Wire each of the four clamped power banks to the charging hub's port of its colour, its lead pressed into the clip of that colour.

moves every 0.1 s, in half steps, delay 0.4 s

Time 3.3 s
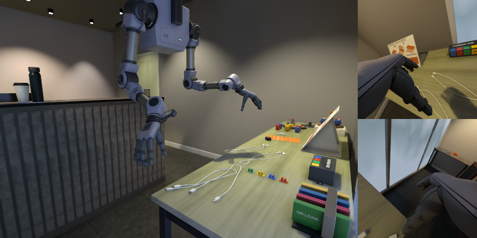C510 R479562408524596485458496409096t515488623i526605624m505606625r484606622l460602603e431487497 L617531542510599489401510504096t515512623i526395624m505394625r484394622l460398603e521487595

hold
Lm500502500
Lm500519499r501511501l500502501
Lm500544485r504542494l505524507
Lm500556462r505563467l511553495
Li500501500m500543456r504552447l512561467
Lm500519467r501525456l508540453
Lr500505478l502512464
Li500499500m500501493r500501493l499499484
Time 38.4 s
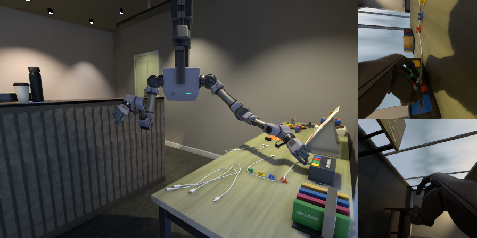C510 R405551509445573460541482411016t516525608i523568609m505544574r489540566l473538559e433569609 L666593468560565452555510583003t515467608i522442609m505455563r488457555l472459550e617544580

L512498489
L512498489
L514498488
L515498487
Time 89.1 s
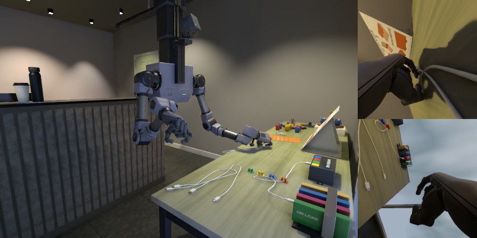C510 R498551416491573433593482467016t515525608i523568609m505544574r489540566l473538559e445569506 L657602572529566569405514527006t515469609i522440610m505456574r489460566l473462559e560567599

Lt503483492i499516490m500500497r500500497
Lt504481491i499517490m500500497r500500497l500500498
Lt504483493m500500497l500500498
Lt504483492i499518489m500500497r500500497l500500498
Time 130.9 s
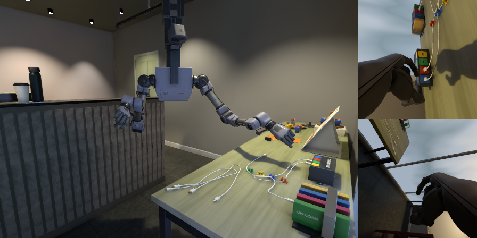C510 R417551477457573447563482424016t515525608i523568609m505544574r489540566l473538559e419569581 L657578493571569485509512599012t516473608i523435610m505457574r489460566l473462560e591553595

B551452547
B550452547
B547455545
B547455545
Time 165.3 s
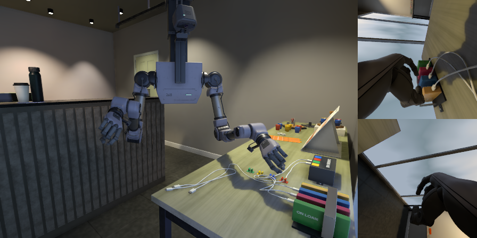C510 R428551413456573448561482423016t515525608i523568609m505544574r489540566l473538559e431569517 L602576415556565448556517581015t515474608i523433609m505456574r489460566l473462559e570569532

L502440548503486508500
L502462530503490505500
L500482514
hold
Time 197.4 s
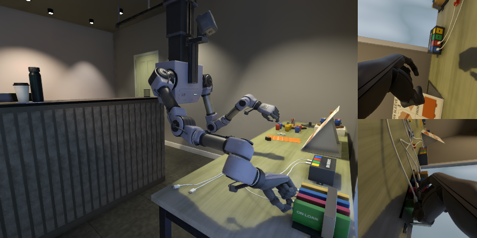C510 R591593379557569454573484566002t515533608i522555609m505545563r488543556l472540551e505541448 L655551536568573508470518594015t515474608i523433609m505456574r489460566l473462560e567569591

R503502500
Rt500499501i500502501
R503500500t500499500
R501498502t500496500i501505500
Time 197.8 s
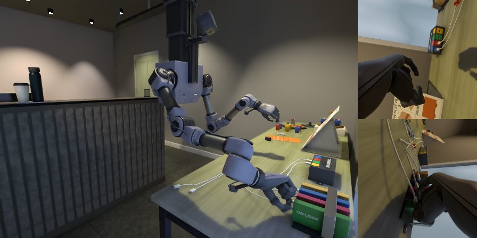C510 R591593379557568454573484566002t515533608i522555609m505545563r488543556l472540551e505541448 L656551536568573508470518594015t515474608i523433609m505456574r489460566l473462560e567569591

R500496503t500494501i501507500m500499505r500498504l500498503
R495490506t500494501m500500506r500499505l500499504
R487482509t500498501m500500506r500499505l500499505
R478470518t500501500m500500506r500499505l500499505
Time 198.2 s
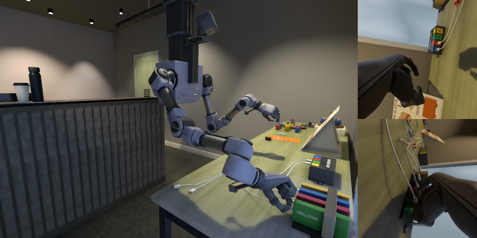C510 R591593379557568454573484566005t515531608i522557609m505545563r488543556l472540551e504542448 L656551536568573508470518594015t515474608i523433609m505456574r489460566l473462560e567569591

R470460526t500503500i500501500m500499505r500499505l500499504
R461454535m500499504r500498504l500499503
R456456541
R461464535l500500501
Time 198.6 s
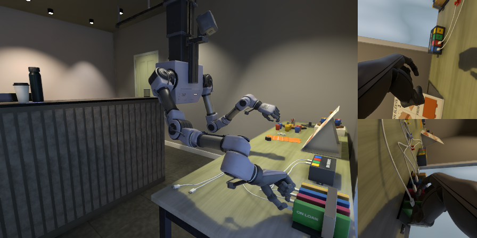C510 R589590381557568454573484566014t515526609i522564609m505544569r488542561l473539555e501545450 L656551536568573508470518594015t515474608i523433609m505456574r489460566l473462560e567569591

R473478524l500500501
R488488511
hold
hold
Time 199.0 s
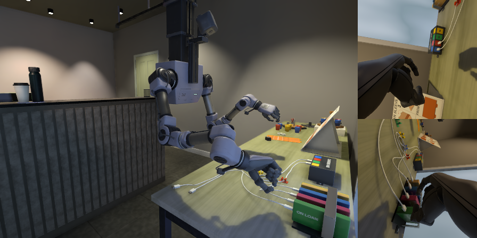C510 R580580388556568454573484566011t515528609i522565609m505543574r489540566l473538559e489554455 L656551536568573508470518594015t515474608i523433609m505456574r489460566l473462560e568569591

R500500500
R498500501500502500500t500498500i500502500
R488500504500508500500t500497500i500503500
R476502507500516500500
R454504515498530501500
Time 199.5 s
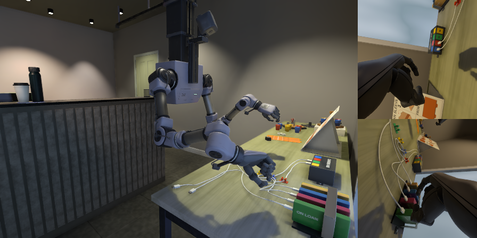C510 R578578391557568454573484566011t516528609i522565609m505543574r489540566l473538560e484556457 L656551536568573508470518594015t515474608i523433609m505456574r489460566l473462560e567569591

R438504519498544501500
R430504525498550501500
R427502525498552501500
R425500521498554501500
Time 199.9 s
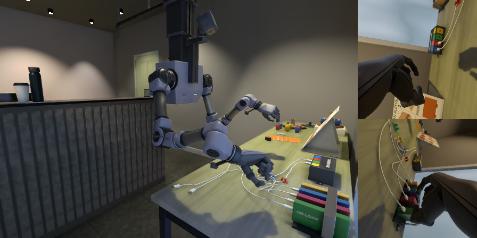C510 R575578391554568450577484562014t515526609i523567609m505543574r489540566l473538560e481558459 L656551535568573508470518594015t515474608i523433609m505456574r489460566l473462560e567569591

R426502520498554501500
R426502520498554501500
R429502521500554503500
R427504522500556503500
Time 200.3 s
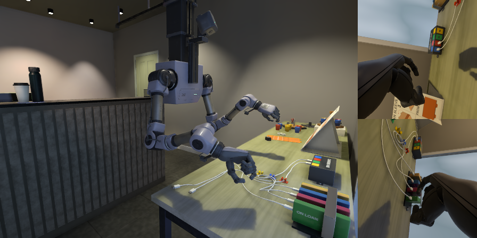C510 R560579395533568435594486532015t515525609i523568609m505543574r489540566l473538560e469566474 L656551536568573508470518594015t515474608i523433609m505456574r489460566l473462560e567569591

R428508524497554502500
R433514530497554502500
R438518534500554503500
R442522539500554503500
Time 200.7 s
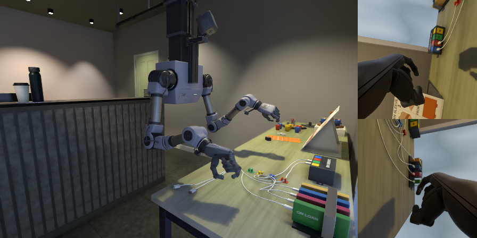C510 R543579399505569427599486493015t515525609i523568609m505543574r489540566l473538560e465570491 L656551536568573508470518594015t515474608i523433609m505456574r489460566l473462560e567569591

R443522540500554503500
R443524540500554503500
R443524540500556503500
R444524539500554503500
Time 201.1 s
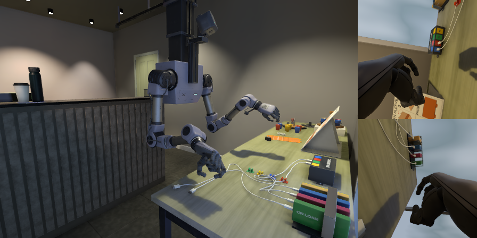C510 R527581406476568431589486456015t515525609i523568609m505543574r489540566l473538560e466571507 L656551536568573508470518594015t515474608i523433609m505456574r489460566l473462560e567569591

R444524539501554504500
R445524536501552504500
R447522535500550503500
R458518527500538503500
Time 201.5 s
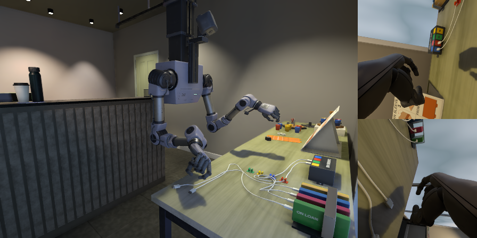C510 R513585415451567445565486425015t515525609i523568609m505543574r489540566l473538560e470571518 L656551536568573508470518594015t515474608i523433609m505456574r489460566l473462560e567569591

R472514520501526502500
R489506508501512502500
R497502502501504502500
hold
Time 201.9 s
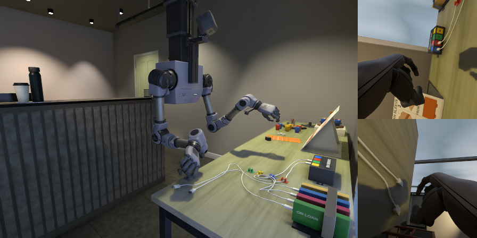C510 R501590423433566467533486406015t515525609i523568609m505543574r489540566l473538560e471570521 L656551536568573508470518594015t515474608i523433609m505456574r489460566l473462560e567569591

hold
R500508500
R500516500500502500500
R500524500500504500500
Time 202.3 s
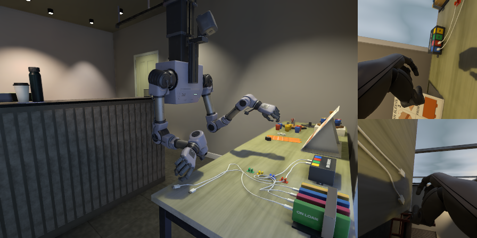C510 R497591426429566475521487403015t515525609i523568609m505543574r489540566l473538560e471570520 L656551536568573508470518594015t515474608i523433609m505456574r489460566l473462560e567569591

R499530498500506500500
R497532500
R498530501502502499500
R500522500
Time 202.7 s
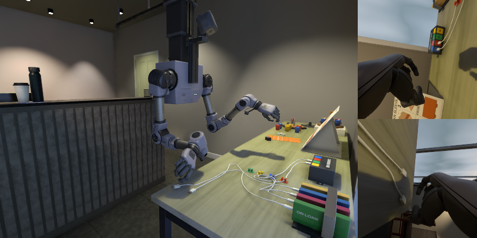C510 R497593426429566476521487403015t515525609i523568609m505543574r489540566l473538560e471570520 L656551536568573508470518594015t515474608i523433609m505456574r489460566l473462560e567569591

R502516499
R500510500
R500504500
hold
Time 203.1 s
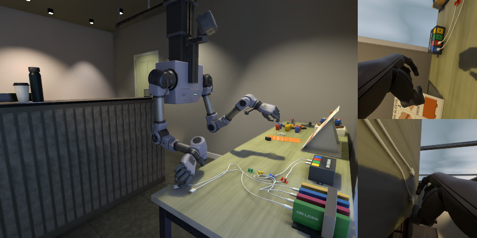C510 R496600427428566478518487402015t515525609i523568609m505543574r489540566l473538560e471570519 L656551536568573508470518594015t515474608i523433609m505456574r489460566l473462560e567569591

hold
R501502502t500504500i500497500
Rt500506500i499496500
R501504502t500505500
Ri500496500
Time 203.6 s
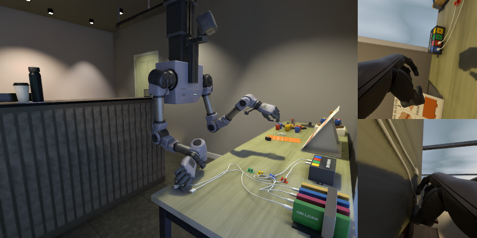C510 R496602426428566478518487402015t515525608i523567609m505543574r489540566l473538560e471571519 L656551536568573508470518594015t515474608i523433609m505456574r489460566l473462560e567569591

Ri500496501
Rt500501500i500496501
R501506504t500502500i500495500
Rt500503500i499495500
Rt500503500i499495500
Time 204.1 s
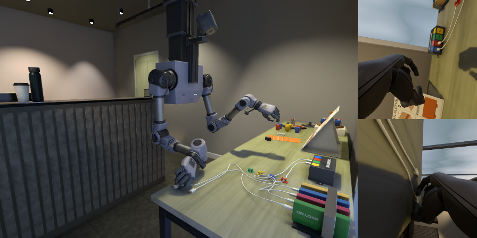C510 R497602426428566478518487402008t515531609i522564609m505543574r489540566l473538560e471571519 L656551535568573508470518594015t515474608i523433609m505456574r489460566l473462560e567569591

Rt500499500i500499500
Rt501506496i499493496m500500499r500501499l500500499
R498506504501500502500t502514492i499486491m500500497r500500497l500500497
R498504504t503519489i499482488
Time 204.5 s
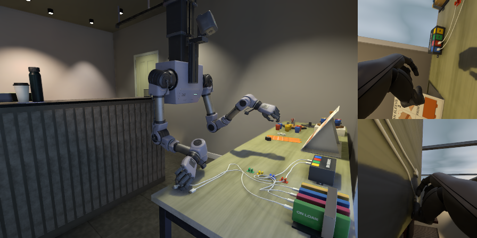C510 R497602426428566478518487402005t515532609i522561610m505543574r489540566l473538560e471571519 L656551535568573508470518594015t515474608i523433609m505456574r489460566l473462560e567569591

Rt503518491i499483489m500500497r500500497
R500502503t503518491i498482489m500500497r500500497l500500498
Rm500500497l500500498
Rm500500497r500500497l500500498
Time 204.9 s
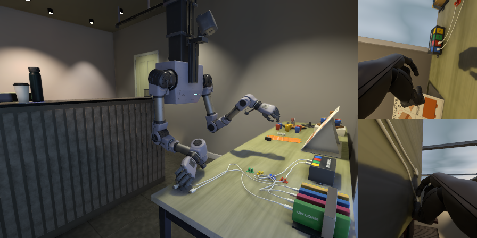C510 R497602426428566478518487402003t515534607i522560609m505543573r489540565l473538558e471571519 L656551535568573508470518594015t515474608i523433609m505456574r489460566l473462560e567569591

Rm500500497r500501497l500500498
hold
Rm500500497r500501498l500501498
R500496503500500503500
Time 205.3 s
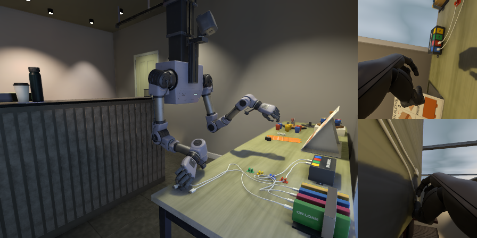C510 R497602426428566478518487402002t515534607i522560609m505543569r489540561l473538556e471571519 L656551535568573508470518594015t515474608i523433609m505456574r489460566l473462560e567569591

R500486503499500506500
R501464502496500515500t504516492i499483490m500501498r500501499l500501498
R502442499493500522500t503512495i499487493r500501498
R504428499491500526500t502507497i499491495m500501498
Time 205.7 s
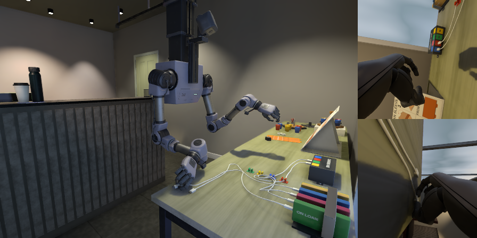C510 R497602426428566478518487402002t515534608i522559609m505543566r488541558l473538553e471571519 L656551535568573508470518594015t515474608i523433609m505456574r489460566l473462560e567569591

R503424500491500529500m500501499r500501499l500501499
R501436502491500526500
R500458500495500518500t502510496i499490494
R500480500t502509496i499491495
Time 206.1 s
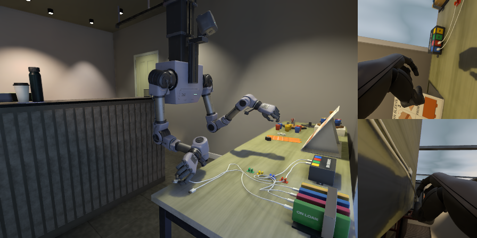C510 R497594427422558476519486403003t515534608i522559610m505544563r488542556l472539551e473570519 L656551536568573508470518594015t515474608i523433609m505456574r489460566l473462560e567569591

Rt502508497
R500500500498502501500
hold
R500500500500500500500
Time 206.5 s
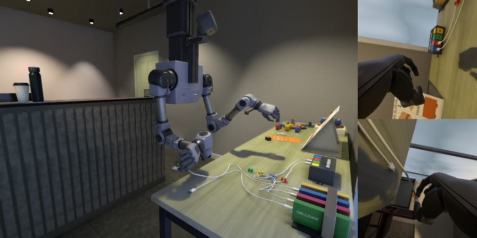C510 R497580427413542473522484404003t515534608i522559609m505545562r488543555l472540550e477570519 L656551536568573508470518594015t515474608i523433609m505456574r489460566l473462560e567569591

R499500498500498500500
R497498495500492500500
R494494492498484501500
R488486484498470501500
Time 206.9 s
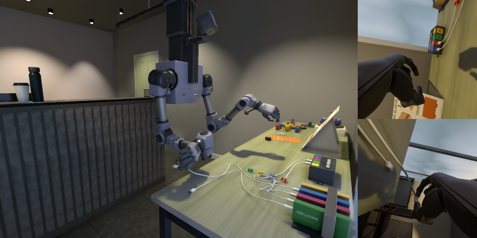C510 R497579427412541474521484404003t515534608i522559609m505545562r488543555l472540550e477570519 L656551536568573508470518594015t515474608i523433609m505456574r489460566l473462560e567569591

R484482477497458502500
R480478472495452503500
R480478472495450503500t502511495i499489493
R479476471497448502500t501509496i499491494
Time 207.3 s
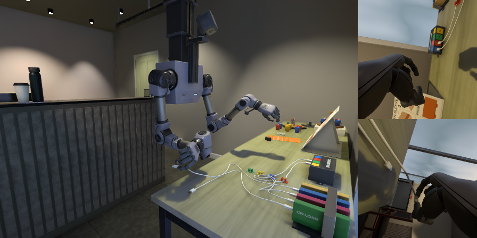C510 R496579425414540468527484405003t515534608i522559609m505545562r488543555l472540550e475570520 L656551536568573508470518594015t515474608i523433609m505456574r489460566l473462560e567569591

R479478471497450502500t501508497i499491495
R478476469495448503500
R478476469495450503500
R480480472497456502500t502508497
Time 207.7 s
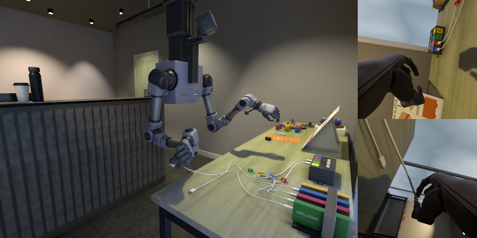C510 R493574419429537440558482420003t515534608i522559609m505545562r488543555l472540550e456568522 L656551536568573508470518594015t515474608i523433609m505456574r489460566l473462560e567569591

R484482474497460502500
R487486478497468502500
R489488481497476502500
R495492489498484501500
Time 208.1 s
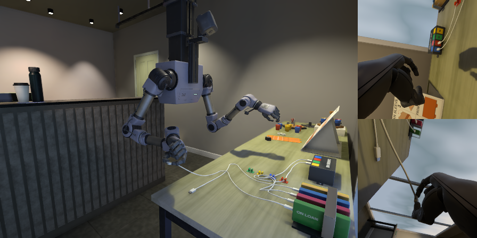C510 R490569412455534417583482448003t515534608i522559609m505545562r488543555l472540550e424557508 L656551536568573508470518594015t515474608i523433609m505456574r489460566l473462560e568569591

R499496496500492500500t502509496
Rt502508497
hold
hold
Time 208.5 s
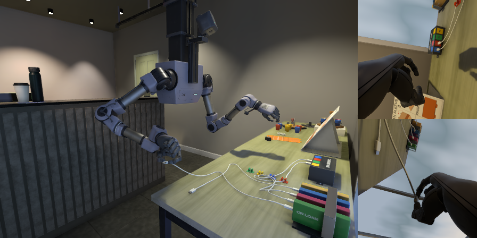C510 R488566407477532408594483470003t515534608i522559609m505545562r488543555l472540550e403529481 L656551535568573508470518594015t515474608i523433609m505456574r489460566l473462560e567569591

hold
B499499504
B497498514
B495496526
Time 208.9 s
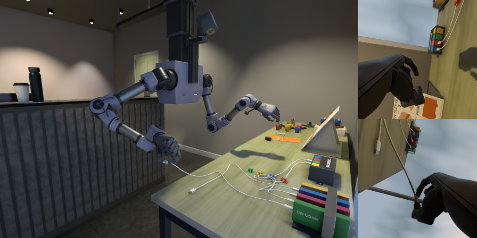C510 R488566406480532407595483474003t515533608i522559609m505545562r488543555l472540550e401523475 L656551536568573508470518594015t515474608i523433609m505456574r489460566l473462560e567569591

R500500500 B494494539
B492491549
B490490559
B488489567
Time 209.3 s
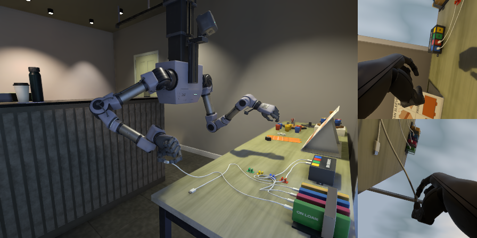C510 R490566406481532407595483475004t515533608i522559609m505545562r488543555l472540550e402523473 L656551538568573509469518593015t515474608i523433609m505456574r489460566l473462560e566569592

B487488573
B487487575
B488487575
B488487575
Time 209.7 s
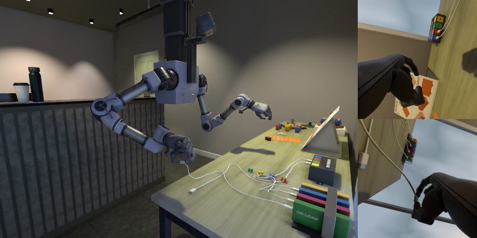C510 R506566405495532405598483489004t515533608i522559609m505545562r488543555l472540550e410524460 L652551560566573518456518588015t515474608i523433609m505456574r489460566l473462560e555569601

B488487573
B488488567
B490490560
B491492551
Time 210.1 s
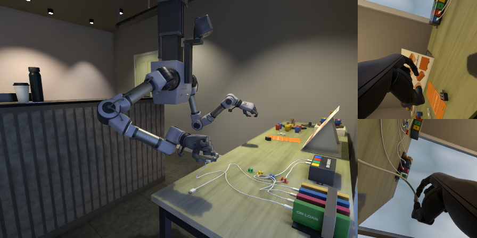C510 R531566409516532406598483511004t515533608i522559609m505545562r488543555l472540550e425524441 L639551592560573532438518576015t515474608i523433609m505456574r489460566l473462560e536569611

B493494538
B495495527
B498497515
hold
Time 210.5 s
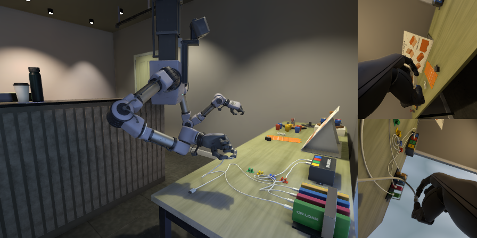C510 R553566417534532412594483531004t515533608i522559609m505545562r488543555l472540550e443524427 L621551618553573544423518562015t515474608i523433609m505456574r489460566l473462560e516569616

hold
hold
hold
hold
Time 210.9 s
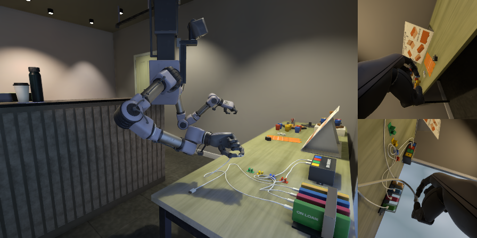C510 R562566422542532415591483539004t515533608i522559609m505545562r488543555l472540550e451524422 L612551628548573548418518555015t515474608i523433609m505456574r489460566l473462560e508569617

hold
R501500494498504504500
R502502489495508511500
R502504482491516519500
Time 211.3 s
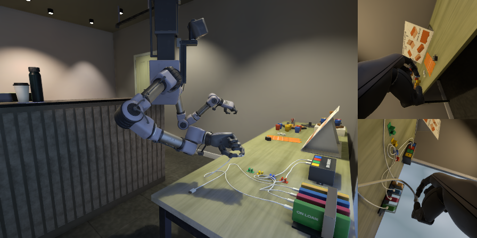C510 R562566422542532415591483539004t515533608i522559609m505545562r488543555l472540550e451524422 L612551628548573549418518555015t515474608i523433609m505456574r489460566l473462560e508569616

R502506474490520527500
R500508473489522532500i499490494
R499506471489520537500t501511496i499489493
R499508474493518539500t502513494i499487491
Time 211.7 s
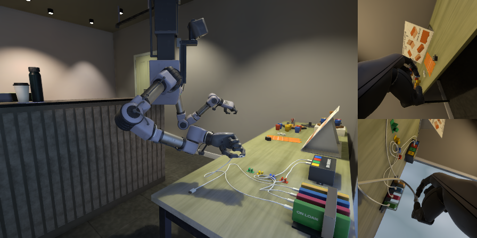C510 R562566420537532413593489535004t515533608i522559609m505545562r488543555l472540550e451526423 L612551628548573549418518555015t515474608i523433609m505456574r489460566l473462560e508569616

R497508475496516540500t502515493i499485490
R495506479497514541500t503517492i499483489
R495506482500512542500t504519490i499482487
R494506487503510542500
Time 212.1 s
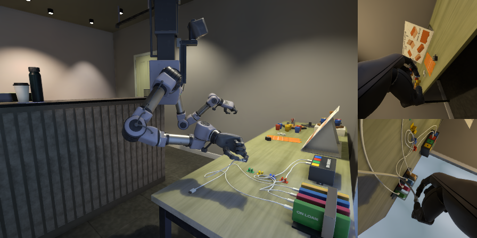C510 R561568414515531406597515520003t515534608i522559609m505545562r488543555l472540550e452541434 L612551628548573549418518555015t515474608i523433609m505456574r489460566l473462560e508569616

R492506489506506543500t503520490i498481487
R493506490510504542500
R493506493514502541500
R493506497518498539500
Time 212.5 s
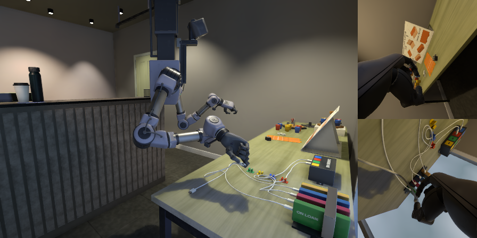C510 R559569409496532405589543511003t515534608i522559609m505545562r488543555l472540550e461550439 L612551628548573549418518555015t515474608i523433609m505456574r489460566l473462560e508569616

R494504499519496538500
R494504502521494537500
R496504505524490534500
R497504510527488532500
